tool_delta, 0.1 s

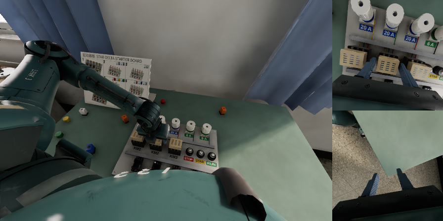R 521 375 -23, -1 100 0, 42 0 91, 50. L -42 473 272, 5 98 17, 97 -1 -22, 64. Base. Head 25 47. Camera 545, 0 73 68, 100 0 0

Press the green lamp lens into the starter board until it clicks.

L502495481500500498500 B500500500
